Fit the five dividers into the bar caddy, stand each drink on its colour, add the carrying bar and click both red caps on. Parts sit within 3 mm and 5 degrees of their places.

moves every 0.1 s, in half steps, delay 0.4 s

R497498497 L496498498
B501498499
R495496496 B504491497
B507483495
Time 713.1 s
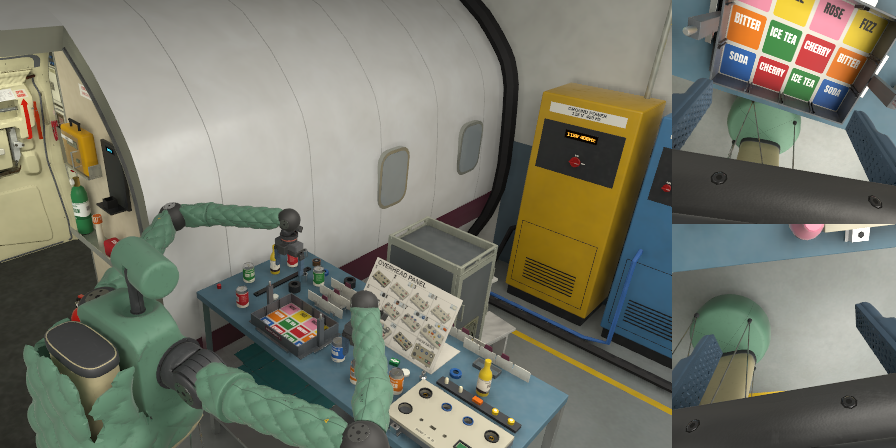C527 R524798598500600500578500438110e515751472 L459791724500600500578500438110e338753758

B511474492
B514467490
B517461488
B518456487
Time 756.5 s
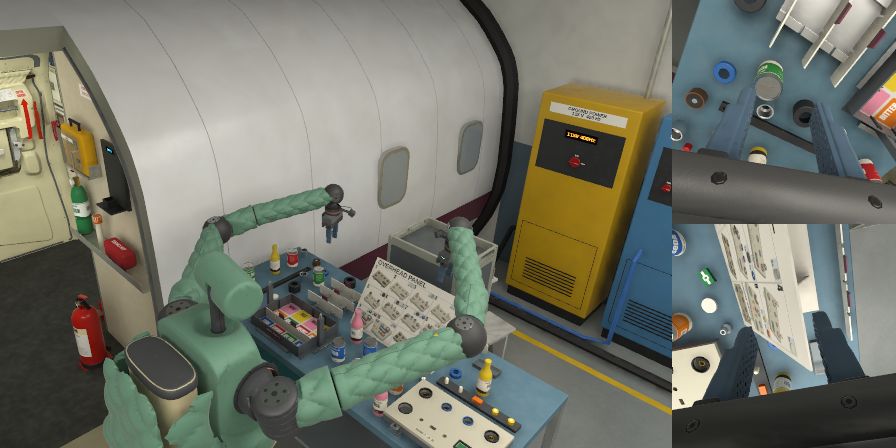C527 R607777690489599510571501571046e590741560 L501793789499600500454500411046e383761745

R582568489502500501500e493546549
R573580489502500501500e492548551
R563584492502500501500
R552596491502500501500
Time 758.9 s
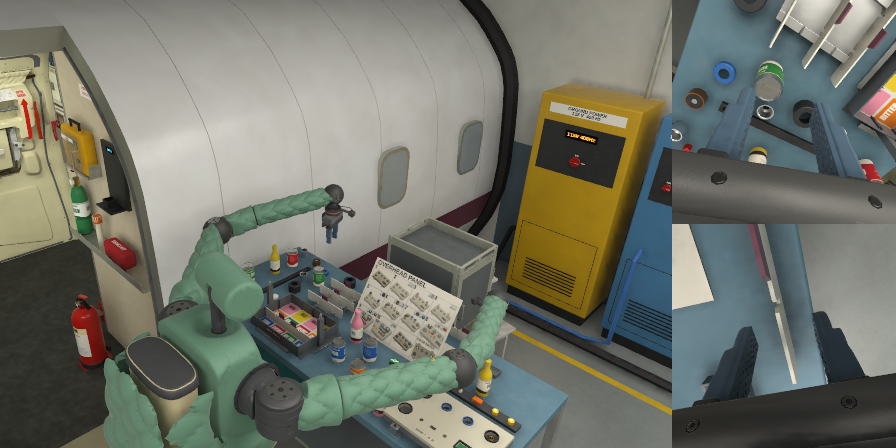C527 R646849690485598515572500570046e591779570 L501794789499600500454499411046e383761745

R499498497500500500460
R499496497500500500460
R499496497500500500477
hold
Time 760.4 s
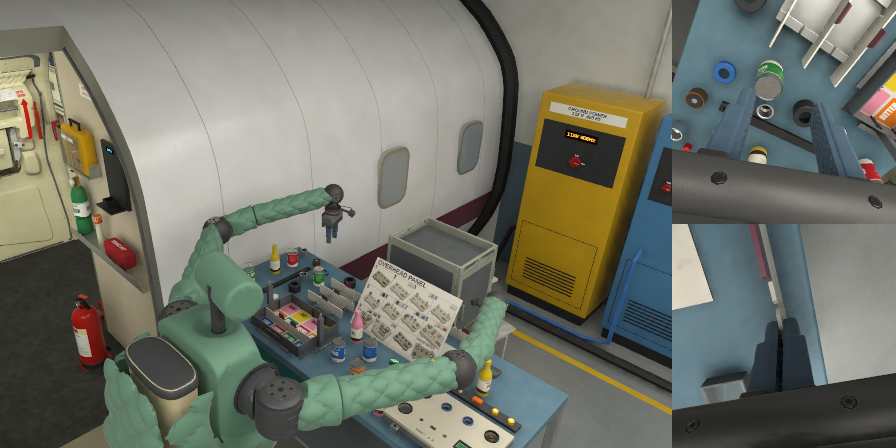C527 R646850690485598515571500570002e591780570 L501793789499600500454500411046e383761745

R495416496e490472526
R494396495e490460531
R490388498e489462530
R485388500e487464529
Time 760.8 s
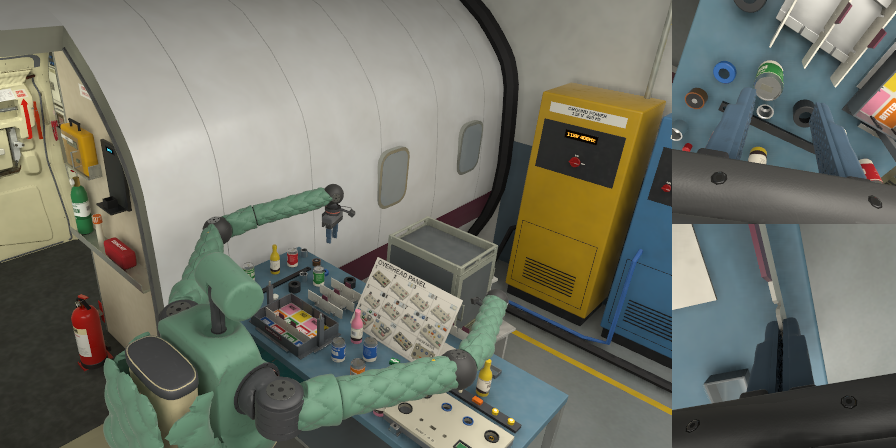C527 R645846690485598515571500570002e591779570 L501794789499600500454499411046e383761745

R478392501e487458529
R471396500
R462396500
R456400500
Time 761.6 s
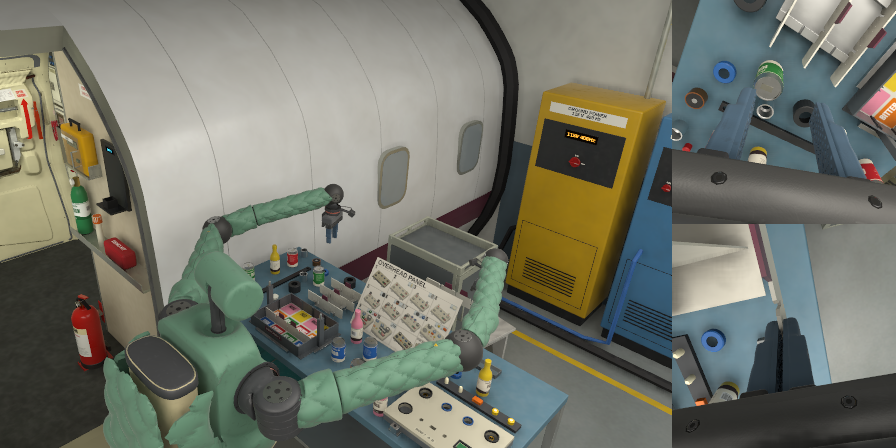C527 R637802691486598515572500570002e591758566 L501794789499600500454499411046e383761745

R412434506
R409442507
R404452509e489482519
R400460507e489482519
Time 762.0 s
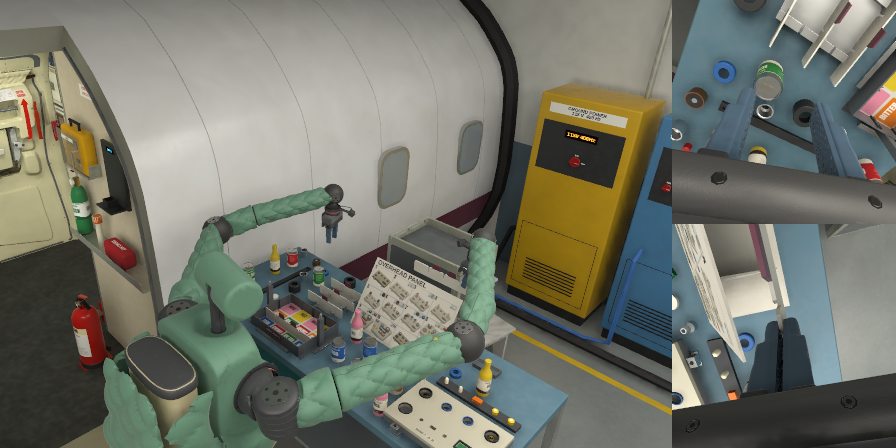C527 R622784692486598515572500570002e590748563 L501793789499600500454500411046e383761745

R396466507e489486524
R395474509e489492528
R395480509e489494530
R393486508e489494530
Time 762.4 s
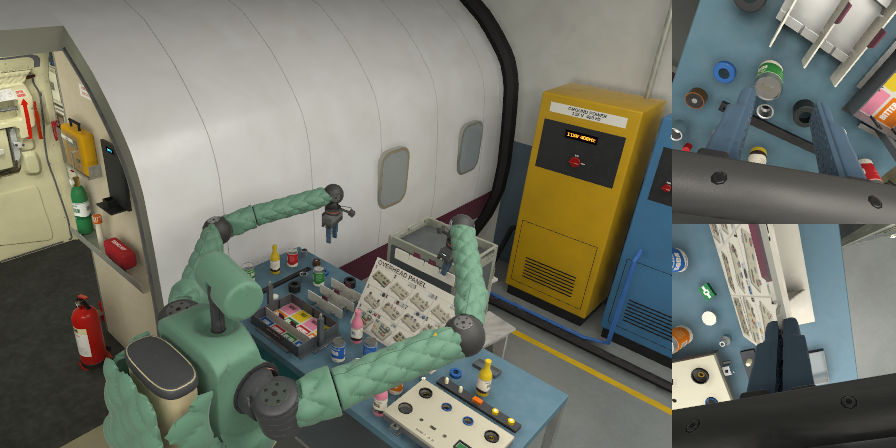C527 R602772694486598515572500570002e589742562 L501793789499600500454499411046e383761745

R391490507e487496534
R395492509e486498540
R393498508e486500540
R393502508e485500542
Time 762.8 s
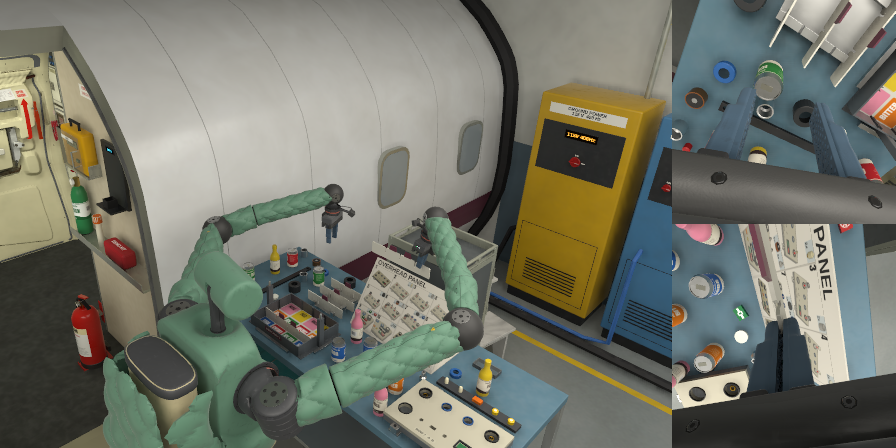C527 R578768697486598515572500570002e588737563 L501794789499600500454499411046e383761745

R396508507e485502544
R396510507e482504549
R397514508e480502548
R397522508
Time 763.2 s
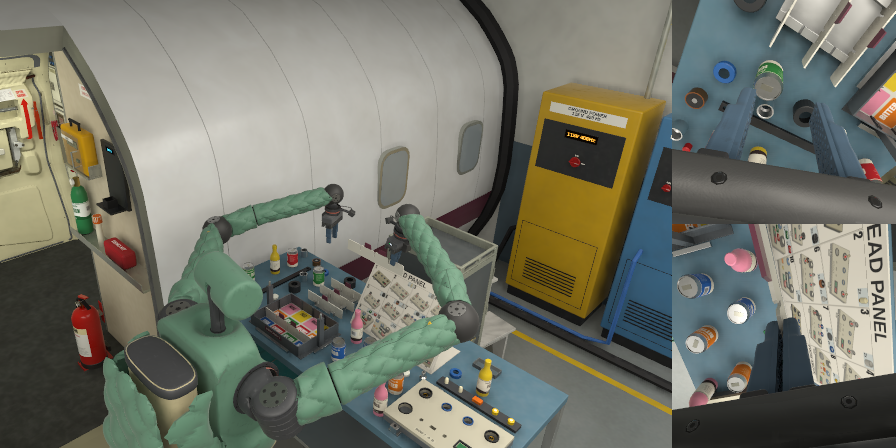C527 R554767699486598515572500570002e585734567 L501793789499600500454499411046e383761745

R397530508
R397536508
R407544506e480518554
R412552506e478518554
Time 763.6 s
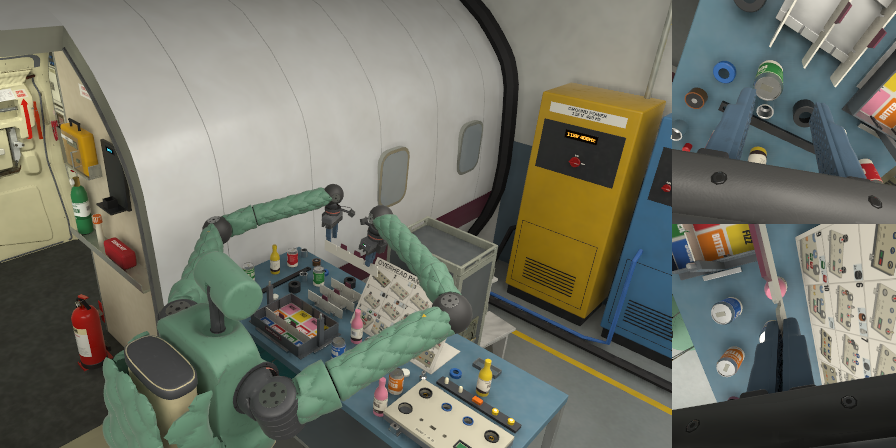C527 R531771702486598515572500570002e582732574 L501794789499600500454499411046e383761745

R416562506e480526554
R425570505e483536552
R435580503e483542552
R446586502e486546546
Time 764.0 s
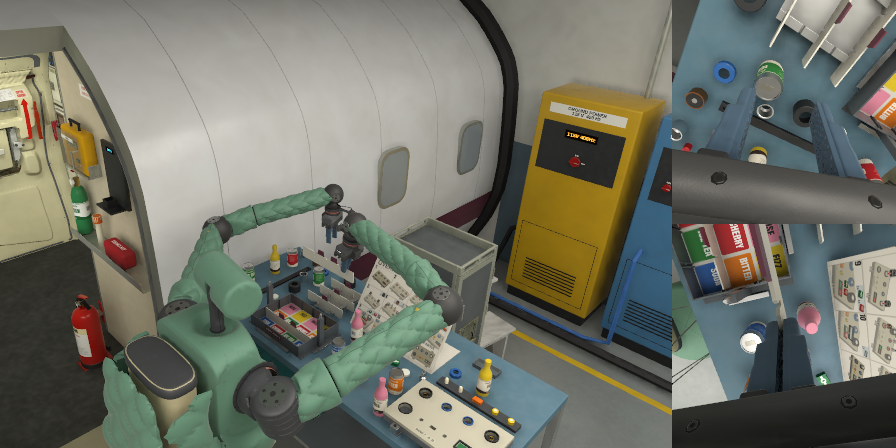C527 R510781704486598515572500570002e578733583 L501793789499600500454499411046e384761745

R455592502
R464596501
R476594500e494558532
R486590498e495552526
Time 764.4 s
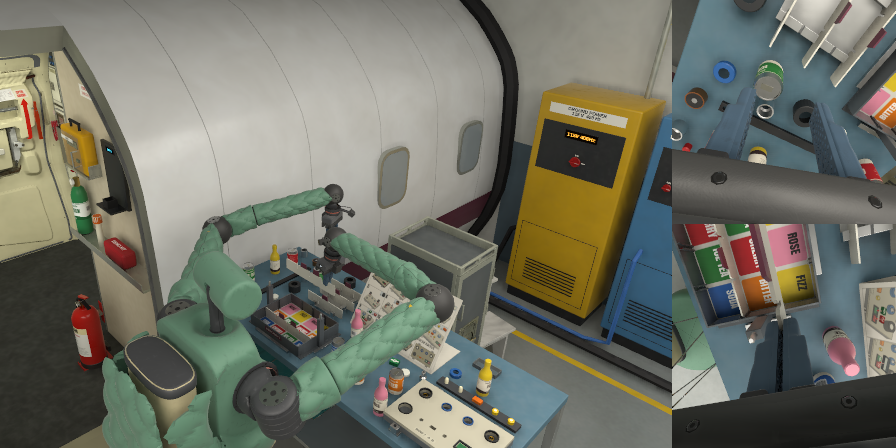C527 R494798706486598515571500570002e574737592 L501794789499600500454500411046e384761745

R493572497
R495552496
R499522497
R499504497
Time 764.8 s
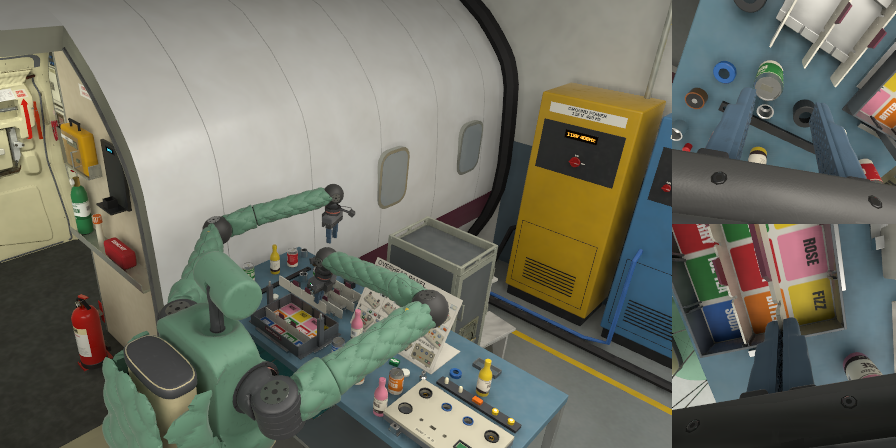C527 R487819707485598515571500570002e572747599 L501793789499600500454500411046e384761745

hold
hold
hold
hold
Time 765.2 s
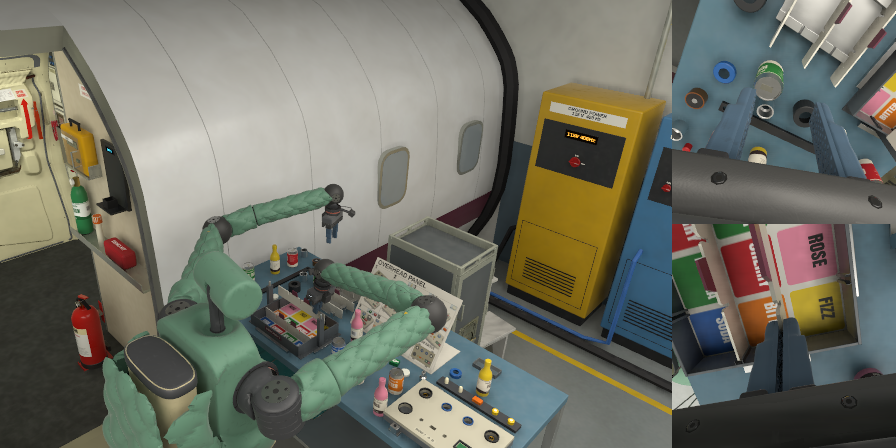C527 R486829707485598515572500570002e572753601 L501793789499600500454500411046e384761745

R502496496
hold
R501496498
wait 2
R499518497
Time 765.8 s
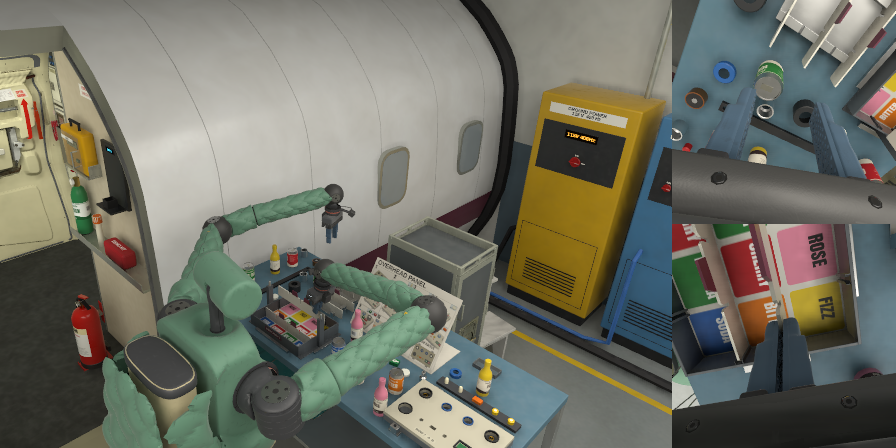C527 R486829707485598515571500570002e572753601 L501793789499600500454500411046e384761745

R499538497501498498500
R501538498
R501528498502500501500e498526508
R500530496e498528508
R500536496e498534510
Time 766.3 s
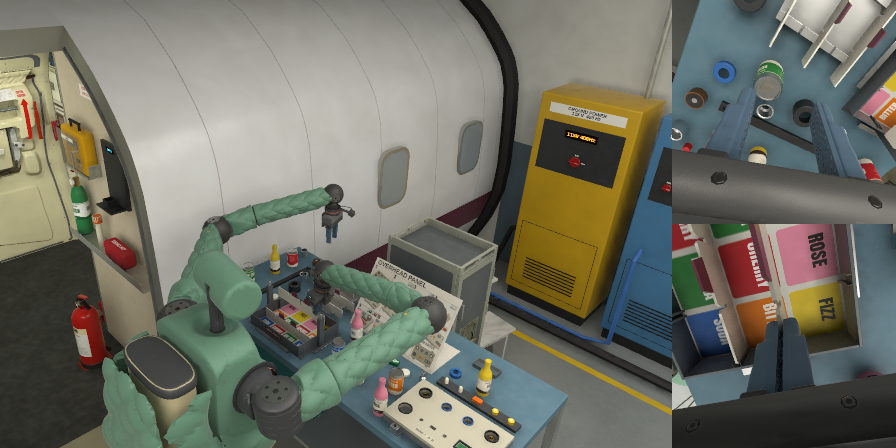C527 R486833707485598515571500570002e572754602 L501793789499600500454500411046e384761745

R499540497e493534515
R499538497
R501526498
R502514496
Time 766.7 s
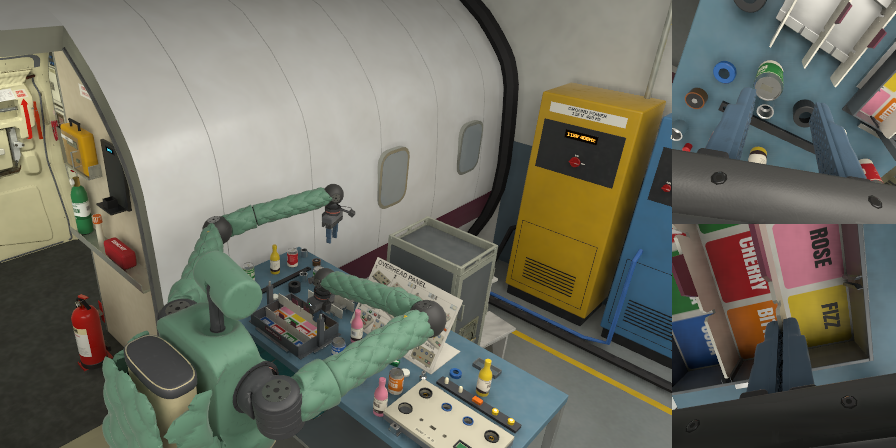C527 R486841707485598515571500570002e573759603 L501793789499600500454500411046e384761745

R500504496
hold
hold
hold
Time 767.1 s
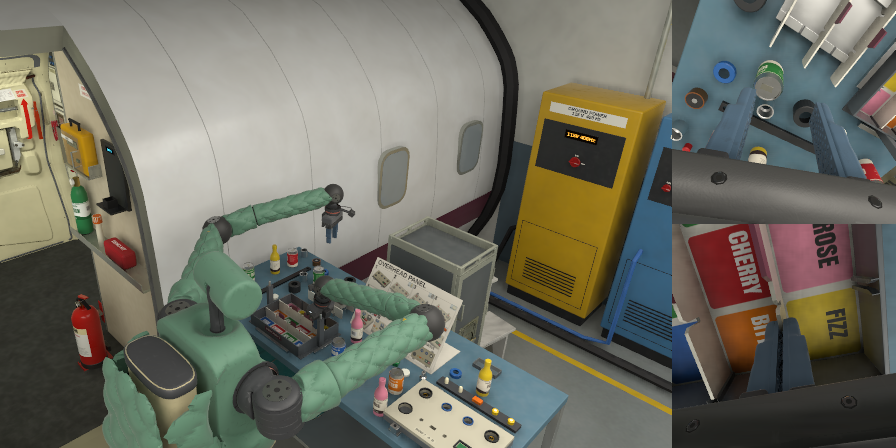C527 R486848707485598515571500570002e572763604 L501794789499600500454499411046e384761745

hold
hold
R499498497
hold
hold
R499498497500500500514
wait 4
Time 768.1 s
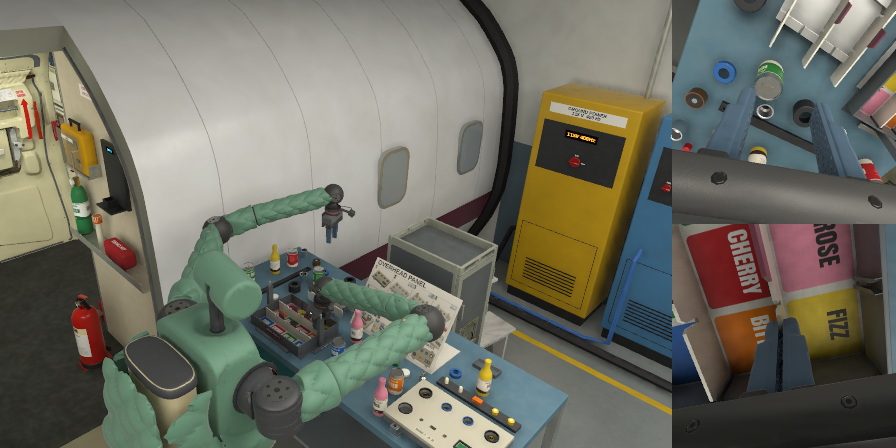C527 R486849707485598515571500570002e572764604 L501793789499600500454500411046e384761745

hold
R499484497 L503506493500502500500
R499464497 L512524488500508500500
R500438496500502500500 L524550482500512500500
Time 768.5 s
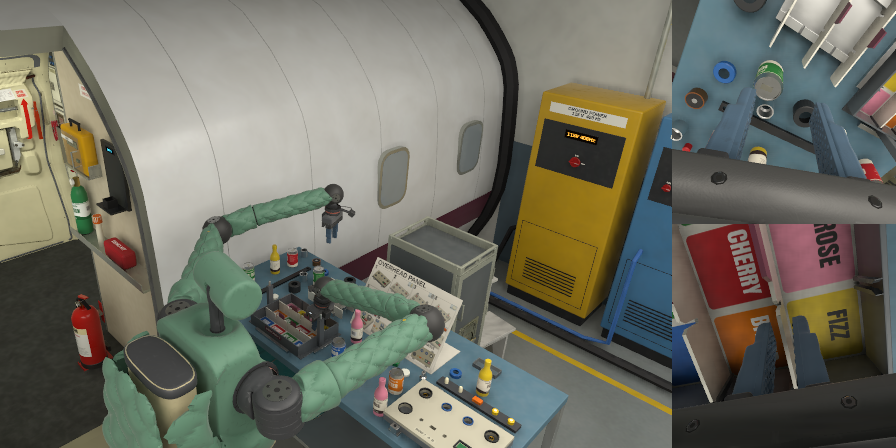C527 R486849707485598515571500570016e572764604 L501793789499600500454500411046e384761745

R505412494498504499500e498458495 L532572477501516498500
R511400490497506497500e497446492 L537582473501520498500
R521396483497508497500e505450480 L539588472500522500500
R533408471496510498540e511458470 L538584474500520500500
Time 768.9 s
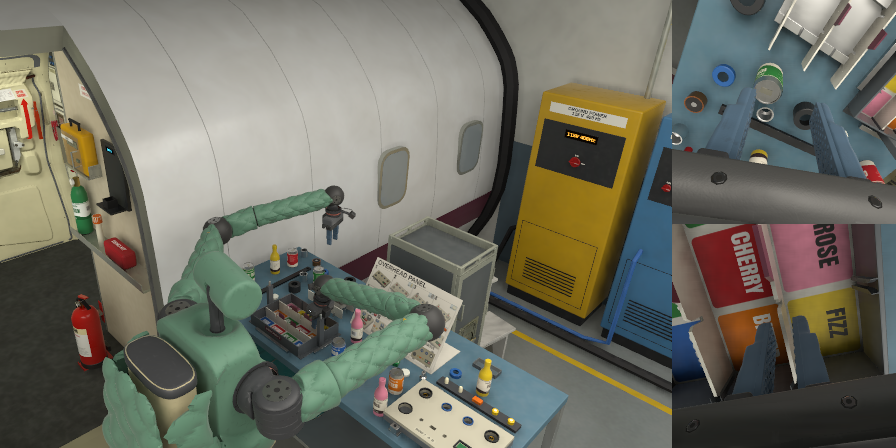C527 R486846707485598515571500570016e572762603 L502796789499600500452499412046e384762745

R548416463496510498540 L536580475500520500500
R560426455497510497540 L531570477500518500500
R568436447497512497540e527476440 L524554482500514500500e537528495
R570450444496512498537e529482436 L514528489501508498500
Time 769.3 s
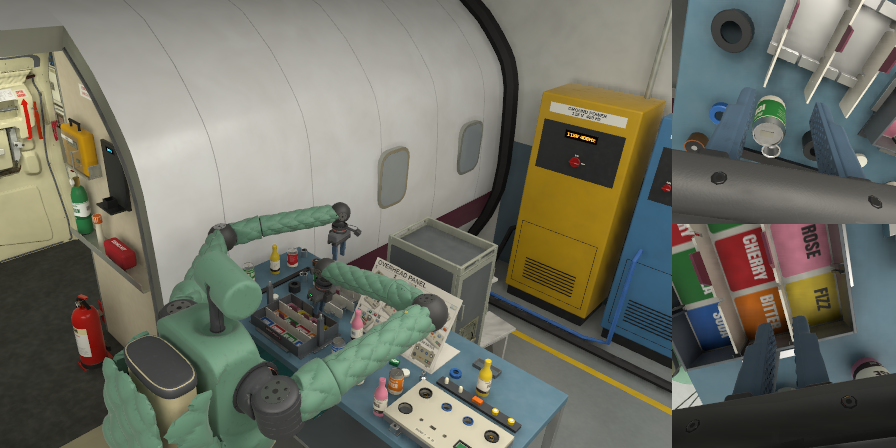C527 R489826705488598514574500567016e573750599 L510815784500600500440499420046e389770745

R578458441496510498500e532490431 L505508494
R578470439496510498500e529496432
R581476438495510496500
R583482439495510498500
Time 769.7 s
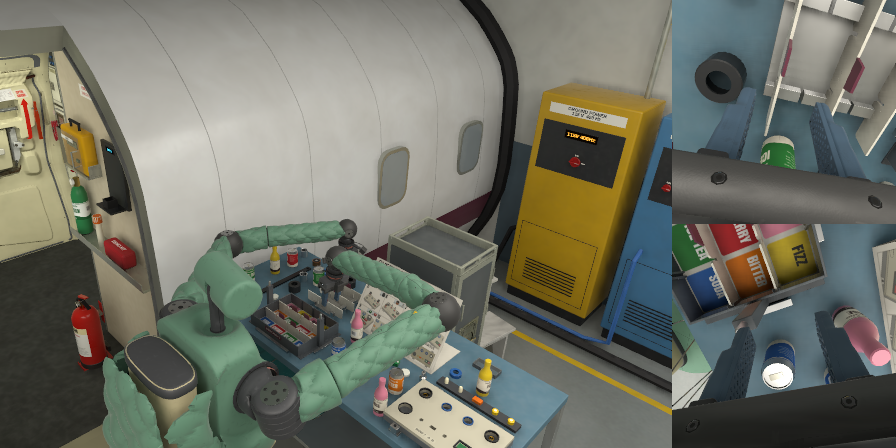C527 R501810696491599513579500561057e579740586 L517831780499600499430499429046e394776745

R584486437496510498500e526510428
R584490437496510498500e523510429
R585492435496510498500e521512430 L500496496
R582498436495510498500e517512433
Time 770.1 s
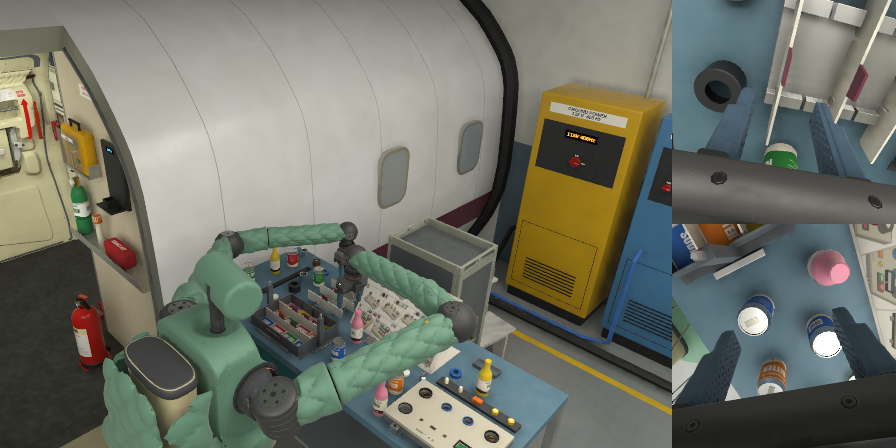C527 R519803683494599511584499554076e586737568 L517832779500600500429500430046e394777745

R582498436495512496500e514514436
R585498435497512497500e514518432
R584498437496510498500e512518435
R586498436495510498500e509516436
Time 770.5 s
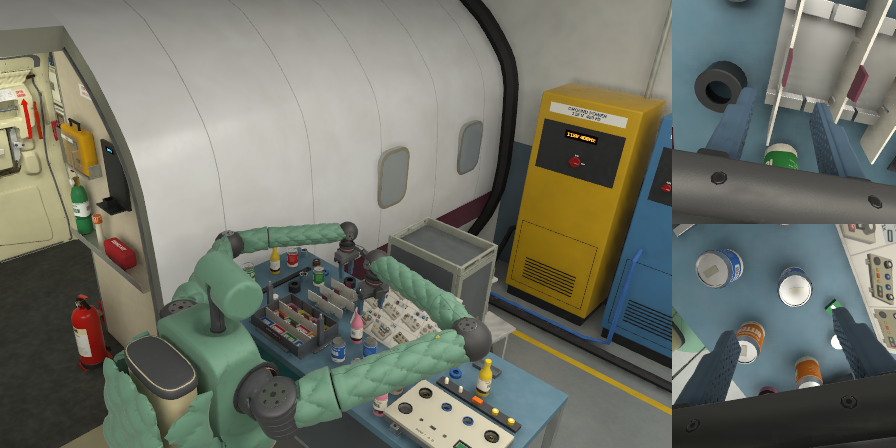C527 R538801670495600509588500547076e592737549 L517832779500600500429500430046e394777745

R584496437496510498500e507520442
R582496436496510498500e504518443
R582498436495510498500e503516446
R578498439496510498500e501516454
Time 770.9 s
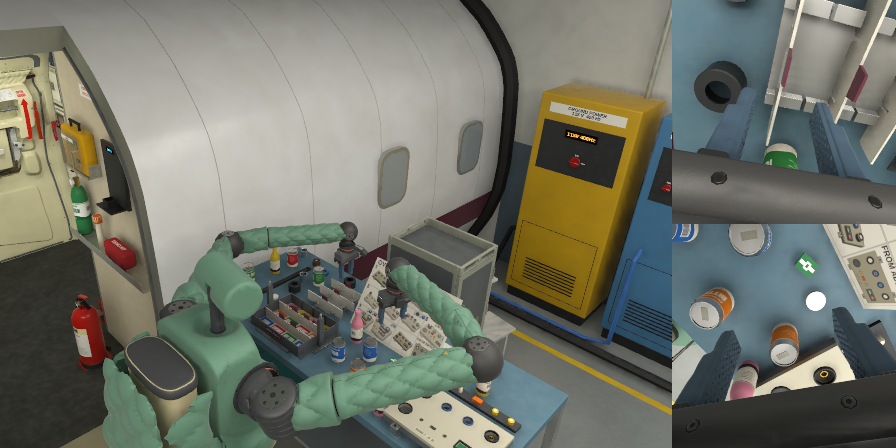C527 R557801657498600506592500540076e594739532 L517832779500600500429500430046e394777745

R580498440496510498500e500516456
R567496449496510498500
R548498463496506498500 L498498499
R529498476498504499500
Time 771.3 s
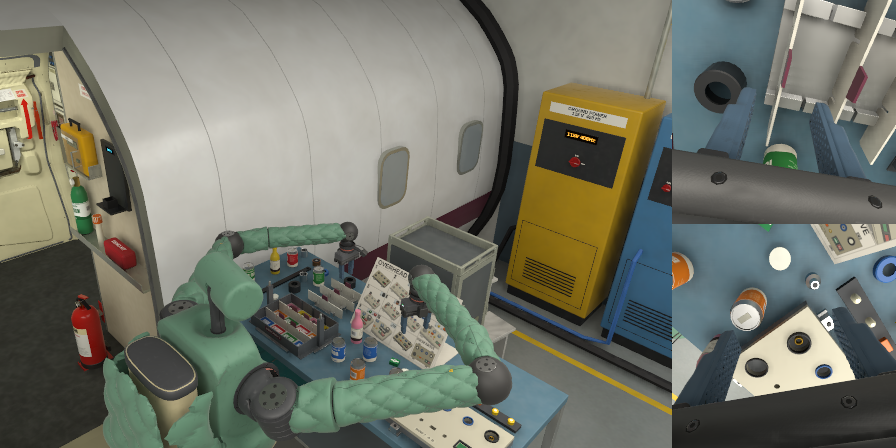C527 R575801643499600503595500533076e595742516 L518832779500600500429500430046e394777745

hold
hold
hold
R498496499
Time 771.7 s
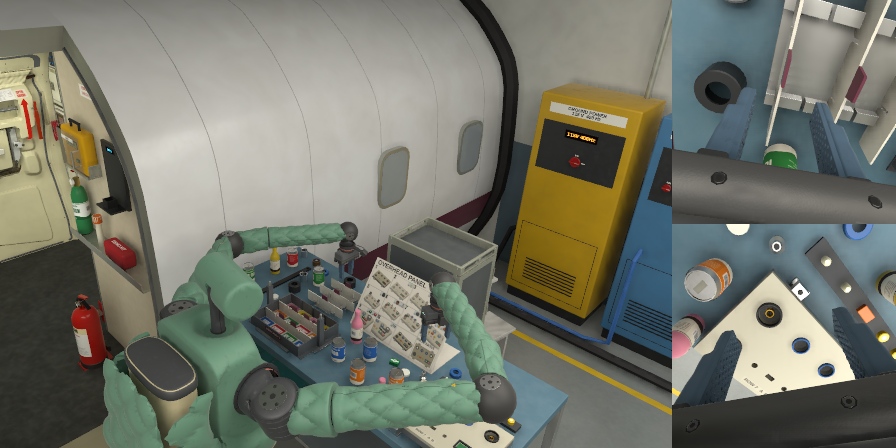C527 R590801632500600501596500526076e595745505 L518832779500600500429500430046e394777745

hold
hold
L496496498
R496496500
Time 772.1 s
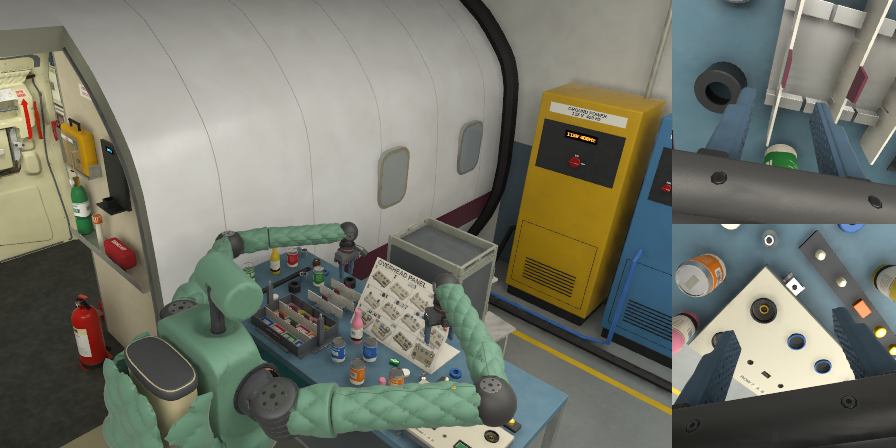C527 R592801631500600500597500525076e595745503 L518832779500600500429500430046e394777745

hold
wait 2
L502512495
L509532489
L513548486
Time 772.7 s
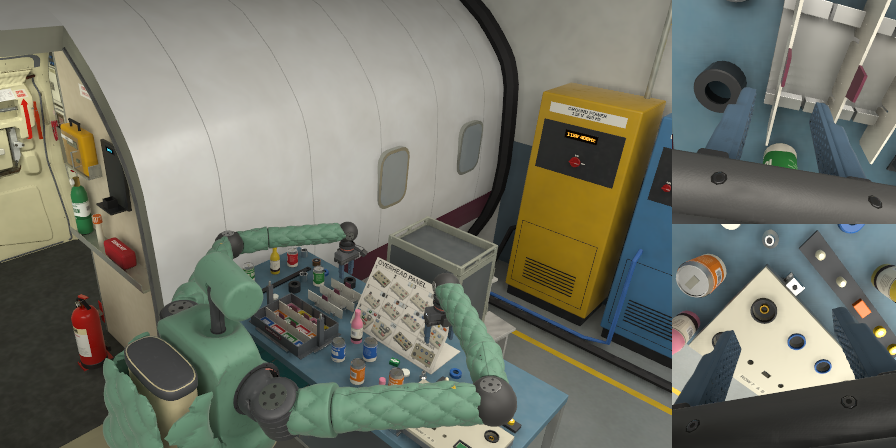C527 R592801631500600500597500525076e595745504 L517832779500600500429500430046e394777745

L509552489
L503544493
L499530497
L498516499
